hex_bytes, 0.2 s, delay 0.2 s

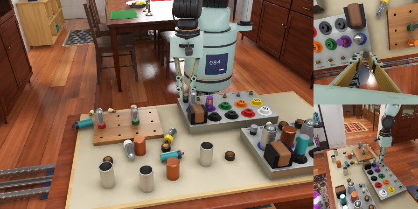R 100 524 954, 0 100 0, -99 0 16, 20. Base. Camera 617, -2 52 86, 100 3 0

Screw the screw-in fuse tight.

8048048008077FA803CC7800800800
